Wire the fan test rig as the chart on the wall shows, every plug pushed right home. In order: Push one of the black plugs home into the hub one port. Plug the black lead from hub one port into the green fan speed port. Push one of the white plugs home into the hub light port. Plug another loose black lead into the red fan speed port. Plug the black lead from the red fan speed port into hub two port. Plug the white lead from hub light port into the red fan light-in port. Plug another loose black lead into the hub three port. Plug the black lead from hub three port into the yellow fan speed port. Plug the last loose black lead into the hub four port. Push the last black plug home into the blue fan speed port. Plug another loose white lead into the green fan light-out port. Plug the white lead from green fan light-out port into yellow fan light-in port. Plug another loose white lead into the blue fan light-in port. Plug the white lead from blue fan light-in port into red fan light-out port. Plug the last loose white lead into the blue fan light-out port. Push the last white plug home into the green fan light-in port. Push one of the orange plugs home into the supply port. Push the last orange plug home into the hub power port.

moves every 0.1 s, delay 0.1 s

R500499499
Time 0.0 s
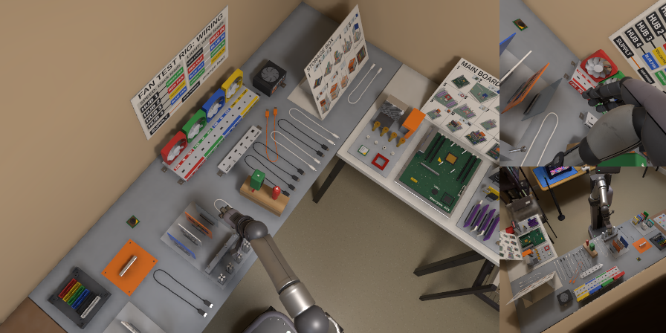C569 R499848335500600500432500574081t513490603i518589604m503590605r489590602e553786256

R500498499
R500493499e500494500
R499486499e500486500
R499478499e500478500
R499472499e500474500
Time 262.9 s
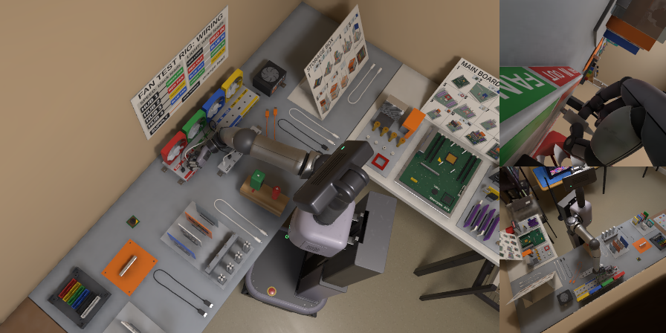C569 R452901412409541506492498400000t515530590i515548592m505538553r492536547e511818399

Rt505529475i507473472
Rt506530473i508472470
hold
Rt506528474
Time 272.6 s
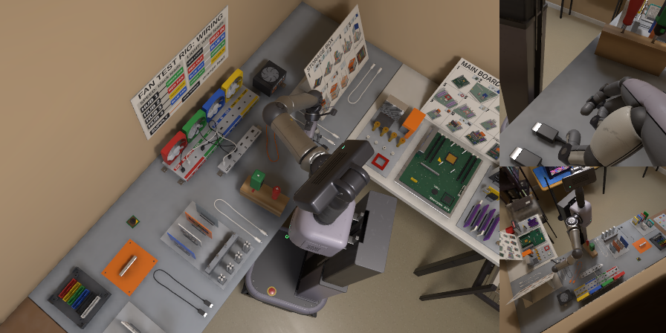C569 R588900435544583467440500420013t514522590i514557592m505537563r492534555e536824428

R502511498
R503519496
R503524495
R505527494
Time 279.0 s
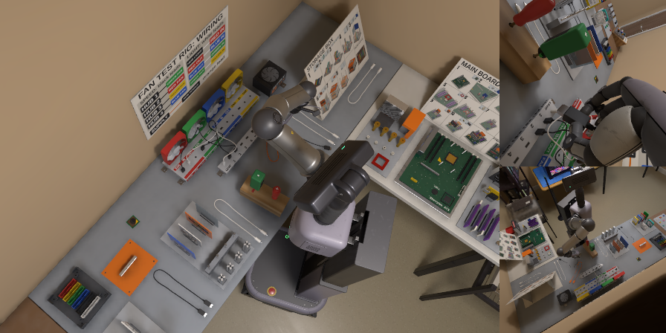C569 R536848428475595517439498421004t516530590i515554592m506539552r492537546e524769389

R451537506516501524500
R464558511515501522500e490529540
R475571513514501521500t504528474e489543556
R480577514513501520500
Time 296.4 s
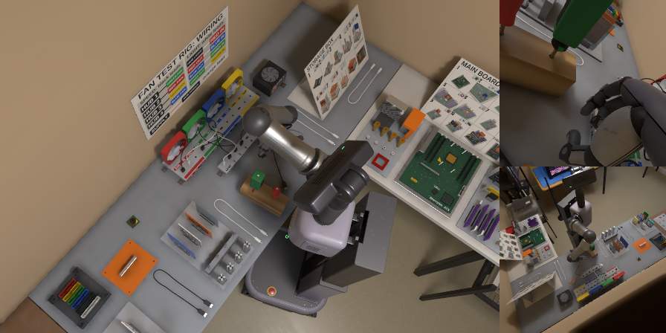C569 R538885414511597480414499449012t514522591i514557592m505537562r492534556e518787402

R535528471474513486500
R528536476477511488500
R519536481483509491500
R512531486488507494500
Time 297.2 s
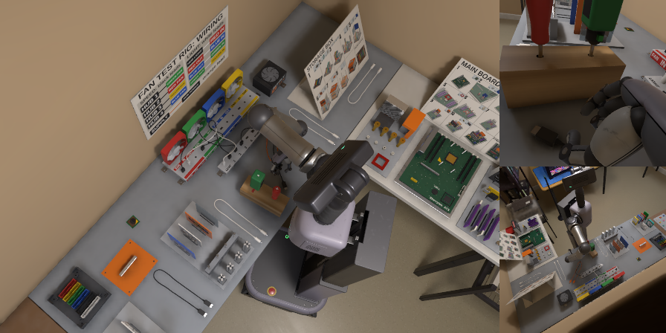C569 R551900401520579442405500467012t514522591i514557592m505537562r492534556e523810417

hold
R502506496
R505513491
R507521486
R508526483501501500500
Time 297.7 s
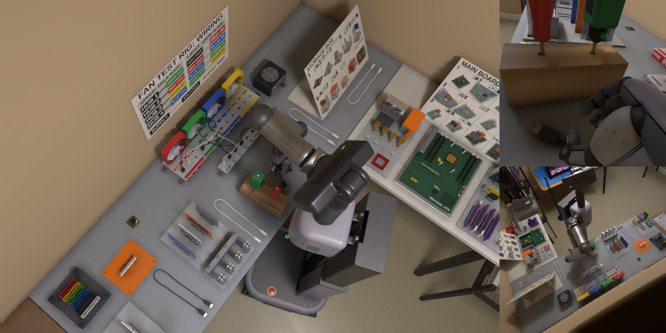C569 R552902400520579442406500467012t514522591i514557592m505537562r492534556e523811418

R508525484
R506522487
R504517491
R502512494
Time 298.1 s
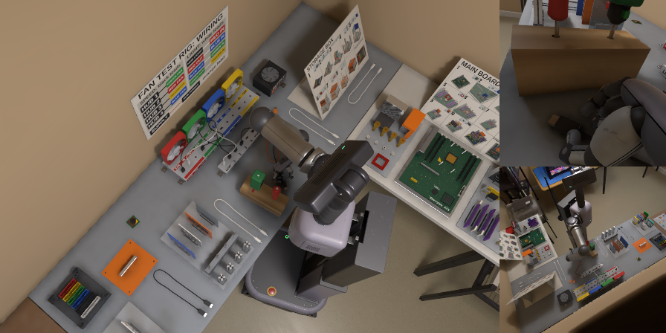C569 R554910395520579442405500468012t514522591i514557592m505537562r492534556e525818419

hold
hold
hold
Rt501504500i501495500
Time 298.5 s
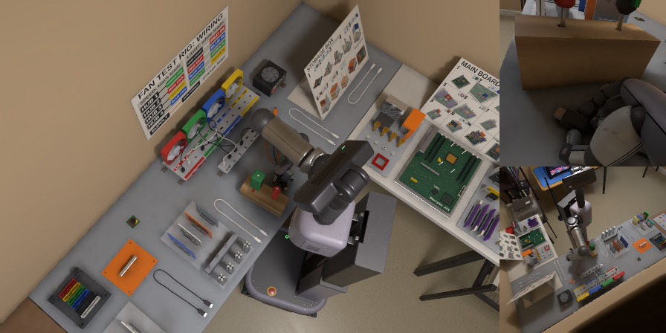C569 R554913394519579442405500468012t514522591i514557592m505537562r492534556e525821419

Rt501505500
Ri501495500
Ri500495500
Rt500498499i500499499
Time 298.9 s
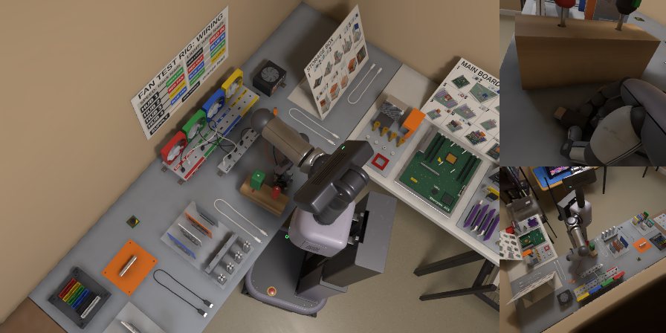C569 R554913394519580443405500468006t515526591i515552592m505537562r492534556e525821420

Rt501512493i503486492m500500499r500500499
Rt503525483i506476481m500500497r500500497
Rt505532475i508472473
Rm500500497
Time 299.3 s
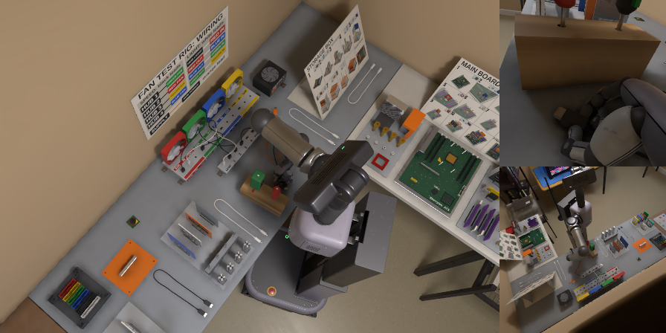C569 R554913394519580443405500468005t515526590i515551592m505537560r492534554e525821420

Rt505531473i508471471m500500497r500500498
Rr500500498
Rm500500497r500500498
R500501499
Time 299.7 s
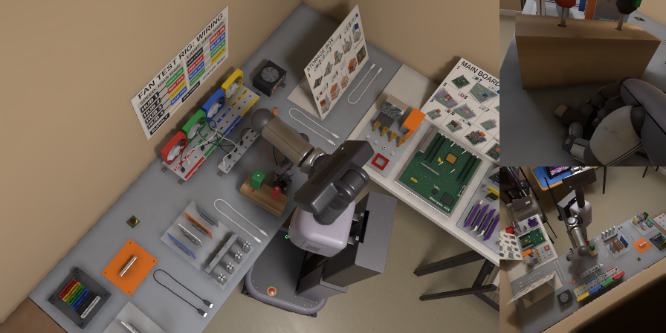C569 R554913394519579442405500468003t516529590i515553592m505537557r492534552e525821419

Rt504529474m500500498r500500498
Rm500500498r500500498
hold
R500502499t504528474m500501498r500501498
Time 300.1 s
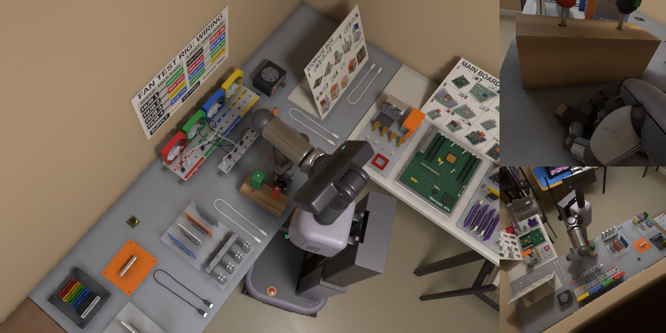C569 R555913394519579442405500468003t516530590i515553592m505537554r492534549e525821420

hold
hold
Rt504529473i509468471r500501499
hold
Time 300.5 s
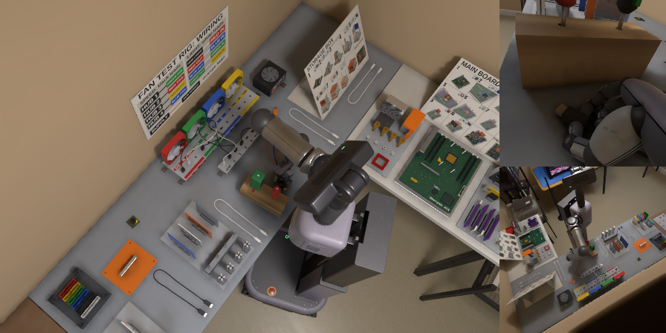C569 R554913393519579442405500468004t517530590i515553592m505538553r491535548e525821420

hold
hold
hold
R498490502503499501500
R496476504507497502500
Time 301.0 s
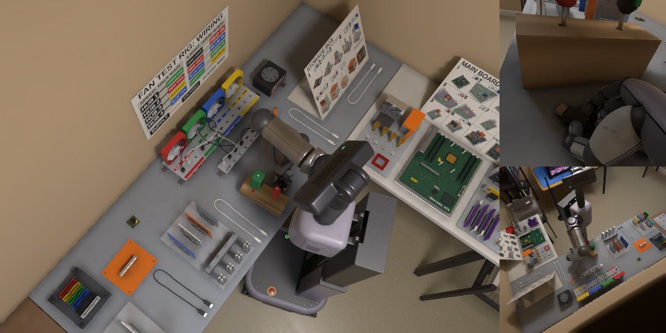C569 R555913393519579442405500468003t517530590i515554592m505538553r491535547e525821420

R494456507512495505500t503527475i509468472r500501499
R493442509515494507500t502524479i507469476m500500499
R491431512518493509500t502521484i507472481m500501498r500501498
R489426516521492511500t501519487i506474484r500501499
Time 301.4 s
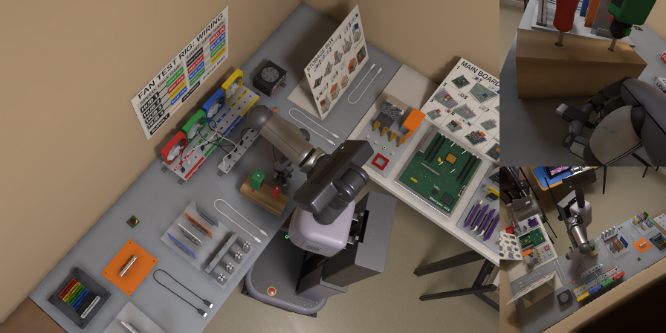C569 R553902396518586453407500464003t517530590i515554592m505538553r491536546e522809416

R482431527523491513500t502522483i507472480
R475443538525491515500t502526479i507471477m500499501r500500501
R468462551525490516500t503529474i508471473
R464479560524490516500t504531471i509469469
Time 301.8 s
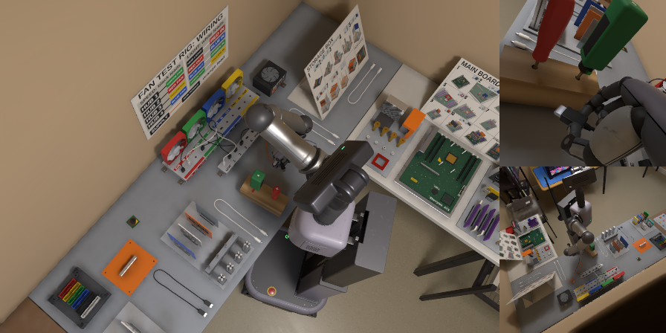C569 R548880405510597478411499455004t517529591i515552593m505539551r491537546e520785404

R461491565523491516500
R459497566522491516500
R459499566522492517500
R459500566522492517500
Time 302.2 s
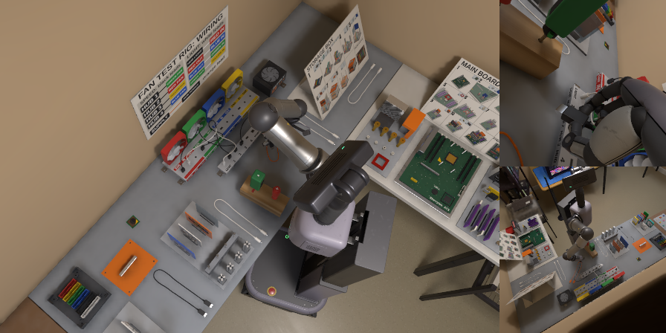C569 R536875428493600506417498445003t517530591i514554593m505538552r491537546e522780402

R460500566521492518500
R460501567521491519500t503528472i509467468
R460503567520491520500
R461507566520491521500
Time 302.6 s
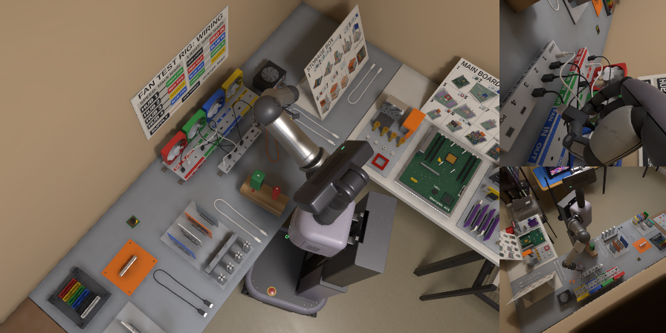C569 R522875452473592528423497436003t517531591i514554592m505538552r491537546e526783410

R464521561520491522500
R469537553520491523500t503527474
R478548539517493521500
R487550526514495518500
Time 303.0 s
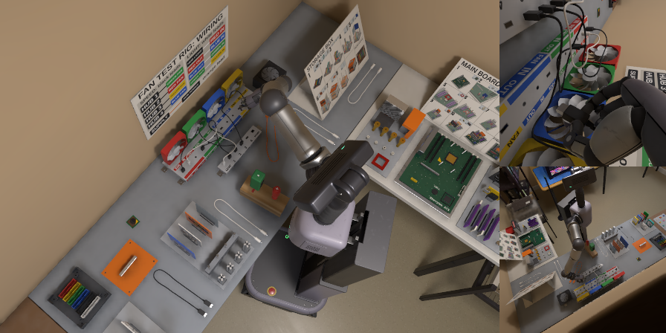C569 R509881473449575543432496427002t517532590i514555592m505538552r491537546e533795423

R494542515511497514500
R498532508508498510500
R500519504
Rt504526476i509466471
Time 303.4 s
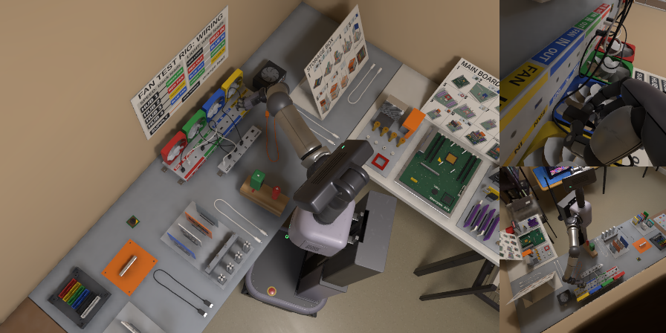C569 R505895481435558549437495423002t516532590i514555592m505538552r491537546e539813431

R500503500t503523480i508468475m500500499r500500499
Rt502520484i507471479m500501498r500501498
Rt501516488i506474484
Rt500513491i505477488
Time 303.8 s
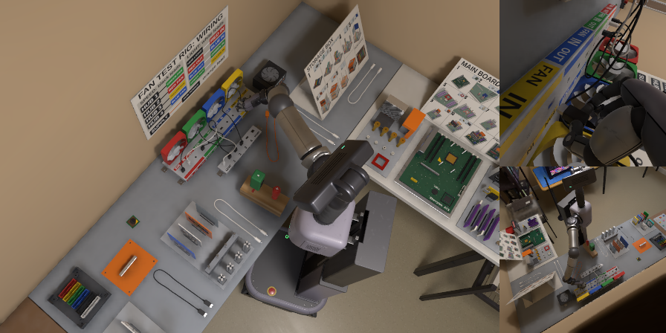C569 R505898482434556550437495422003t517531590i514555592m505538551r491537546e541816432

R501500499500499500500m500500501r500500501
R503502499501498501500t500517489i504481488m500499502
R503504499
R502505500
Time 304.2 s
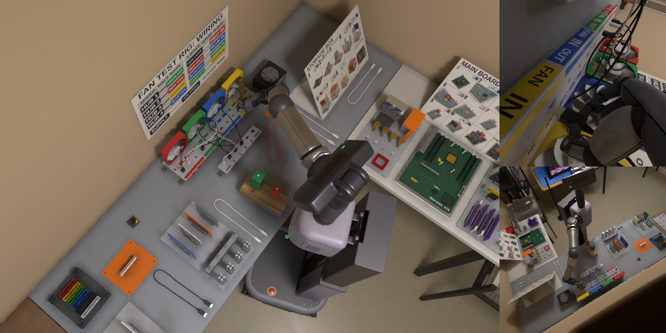C569 R506898482433556550438495422005t517527591i515551593m505538551r491537546e541817432

R501504499
R500503499
R499502499
Rt501520488i504480487
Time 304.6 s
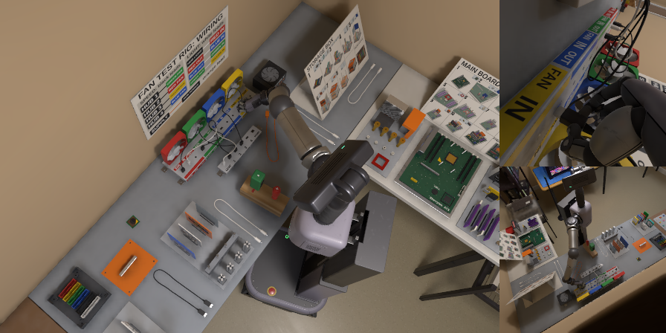C569 R506900482432555549439495421005t516527591i515551593m505538552r491537546e542819432

R499502500t502523485i505478483r500499501
R500502500t503526482i506475480
R500503499t504528478i507473476
Rt505530475i508471472
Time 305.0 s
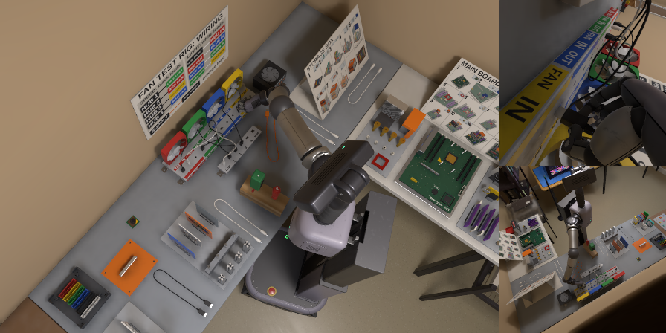C569 R506900482432555549439495421005t515527591i515551593m505538552r491536547e542819432

R501504499t506532472i509470469
Ri509469468
hold
Rt507529474
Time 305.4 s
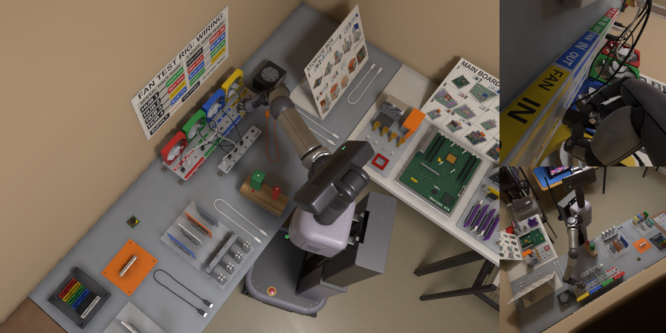C569 R506900482432554550439495421003t514530590i515554593m505538552r491536547e542820432

hold
R500502500
hold
hold
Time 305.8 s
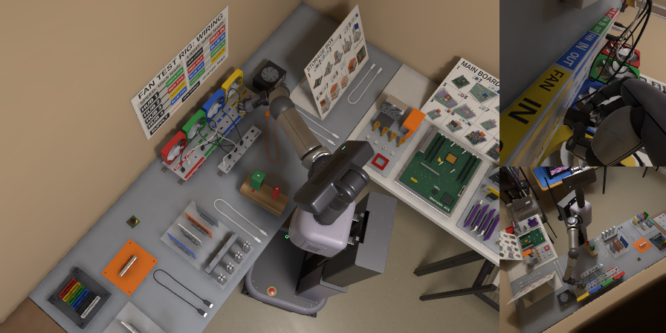C569 R506900482432554549439495421003t513531590i515555593m505538552r491536547e542820432

R500501499
R501499498500500500500
R500498498
R500497499
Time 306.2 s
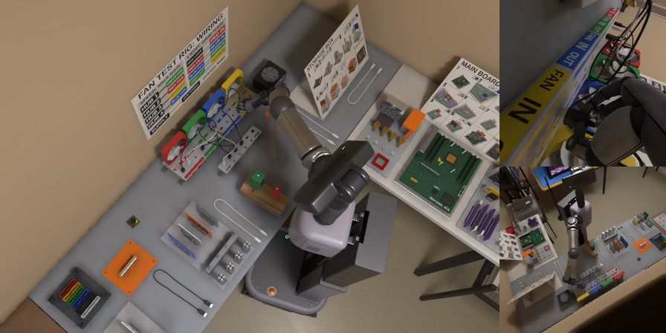C569 R506900482432555549439495421003t514531590i515555593m505538552r491536547e542820432

R500495499
R500494499t505525478i508467472r500501499
R500494499t503522482i507469477m500501499r500501498
R500494499t502519485i506472481m500501498
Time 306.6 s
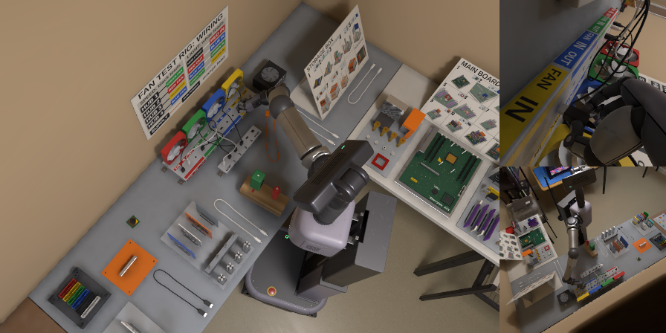C569 R506899482432555549439495421003t516531590i515555592m505538552r491536547e542819432

Rt501516489i505475486
Rt501514490i505478488m500499500
hold
Rt501518488i504481488m500499502r500500501
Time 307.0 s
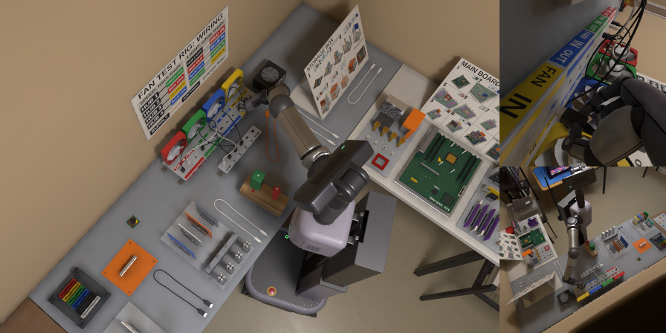C569 R506898482432555549439495421004t516528591i515551593m505539551r491537545e541817432

hold
hold
R498501496505498498500
R497502493508496497500
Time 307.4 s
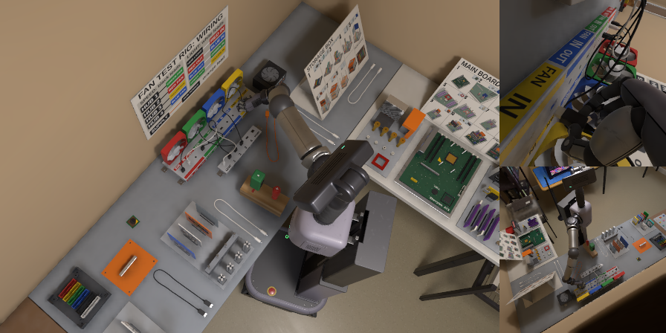C569 R506898482432555549439495421004t516528591i515551593m505538552r491537546e541817432

R496503493508496497500
R498502496
R499502498
R499502499
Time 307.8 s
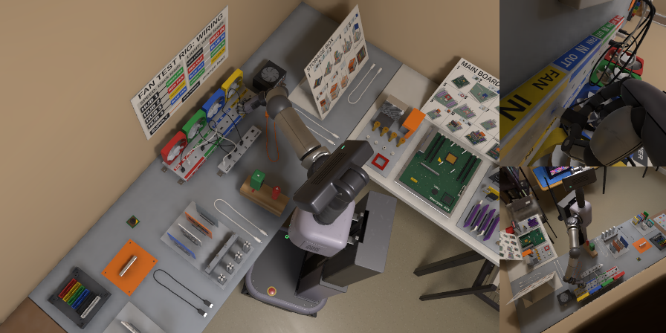C569 R505899480432553551442503419004t516528591i515551593m505538552r491537546e539817431

hold
R499501499
R500501499499500501500
R501501500497500502500
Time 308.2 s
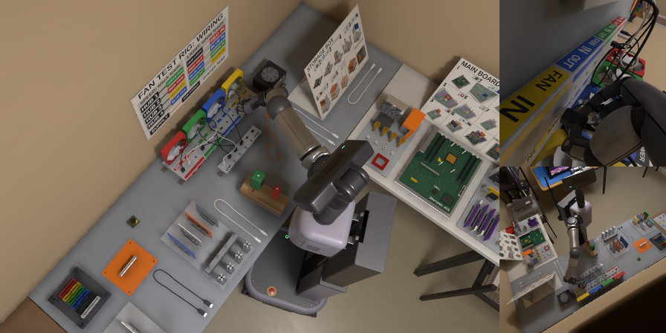C569 R505900480432553551442504419004t516528591i515551593m505538552r491537546e539817431

R501502500495500503500
R501502501495500504500
R501502501496500503500t503521486i505478485
Rt504524483i506476482
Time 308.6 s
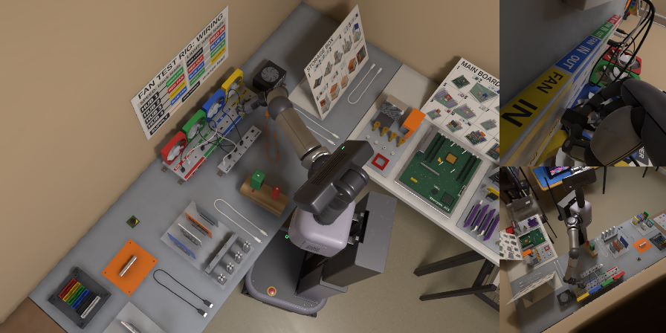C569 R505900480430553549442498419004t515528591i515551593m505538552r491537546e541820431

Rt504527479i506474478
Rt505529476i508472475
Rt505531472i508470471
Rt506532471i509469469
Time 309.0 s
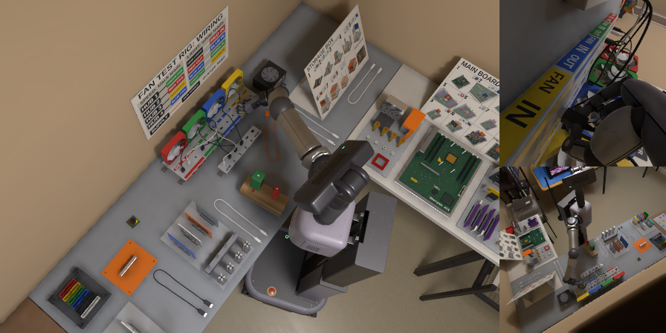C569 R505901481429553548442496419004t515528591i515552593m505538552r491537546e542821432

R500500498499500500500
R499500498498500501500
R499500497497500502500
R498501497
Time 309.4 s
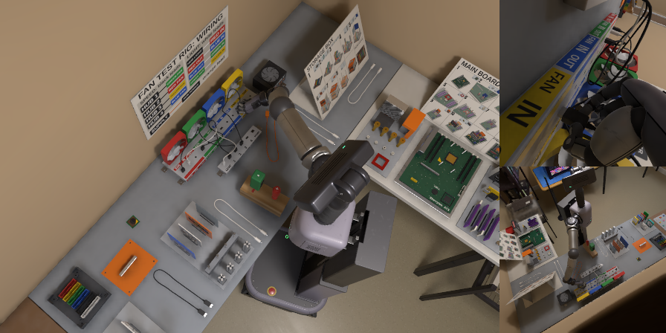C569 R505901481429553547442495419003t515530591i515553593m505538552r491537546e542821432

R498502497498499501500
R498503498498496502500
R499505499497500502500
R499505499497508502500t507529473i509467468
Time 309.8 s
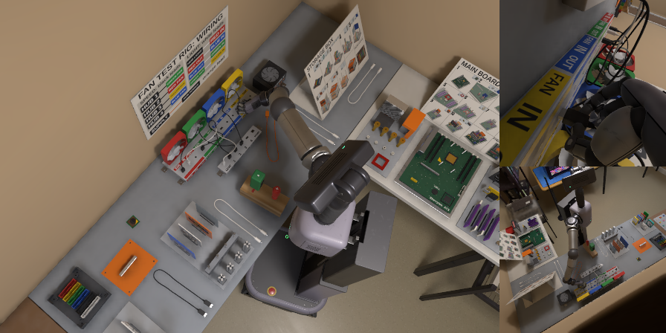C569 R505901481428552545443492418003t514530590i515554593m505538552r491537546e543823432

R499505498497509501500i510466467
R499505498497498501500
R499505499498492501500
R499506498498494500500
